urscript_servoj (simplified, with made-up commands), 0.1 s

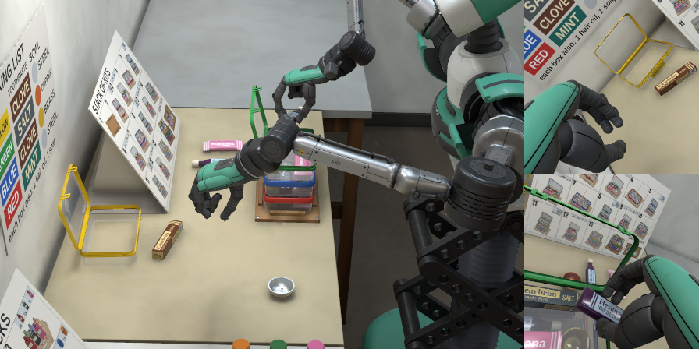R joints 133 37 -111 133 66 -89 121, 449 -82 181, 18 3 -98, 90 -40 15, 25, tips 15 28 124, 24 67 125, 7 67 125, -10 43 56, -22 42 51. L joints 121 72 -104 94 95 -54 4, 597 339 206, 9 -4 -100, -94 32 -10, 15, tips 15 -32 124, 24 -62 125, 7 -62 125, -10 -40 66, -22 -39 59. Torso joints 202. Base. Camera 525 1581 1075, -1 -84 -54, -100 0 1
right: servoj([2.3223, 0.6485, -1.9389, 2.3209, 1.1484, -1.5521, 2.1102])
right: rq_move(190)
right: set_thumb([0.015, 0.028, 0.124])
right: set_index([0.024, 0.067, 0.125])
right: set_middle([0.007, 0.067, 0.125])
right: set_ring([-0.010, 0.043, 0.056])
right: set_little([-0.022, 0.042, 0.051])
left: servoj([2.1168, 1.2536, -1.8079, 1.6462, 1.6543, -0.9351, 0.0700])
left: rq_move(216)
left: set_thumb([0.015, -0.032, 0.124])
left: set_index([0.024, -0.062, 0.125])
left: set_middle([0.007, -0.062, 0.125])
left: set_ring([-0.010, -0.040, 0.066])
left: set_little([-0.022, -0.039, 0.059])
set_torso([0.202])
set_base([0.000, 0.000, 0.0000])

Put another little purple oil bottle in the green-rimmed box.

right: servoj([2.2919, 0.5757, -1.8857, 2.2652, 1.1226, -1.4376, 2.0003])
right: rq_move(229)
right: set_thumb([0.016, 0.048, 0.118])
right: set_index([0.023, 0.058, 0.122])
right: set_middle([0.006, 0.058, 0.121])
right: set_little([-0.021, 0.041, 0.051])
left: rq_move(214)
